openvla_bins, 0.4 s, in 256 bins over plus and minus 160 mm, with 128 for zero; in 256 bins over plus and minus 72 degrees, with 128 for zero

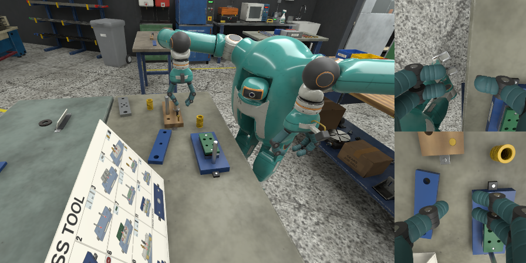R -65 -125 855, -2 82 57, 98 -9 17, 28, tips 0 -23 145, 12 22 147, -12 22 147. L 264 65 583, -3 82 58, -98 7 -16, 30, tips 0 24 130, 12 -23 131, -12 -23 131. Base. Camera 553, 3 -82 -57

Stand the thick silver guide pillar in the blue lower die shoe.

89 89 181 128 128 128 56 128 128 128 128 128 128 128 128 128 128 128 128 128 128 128 61 128 128 128 128 128 128 128 128 128 128 128 128
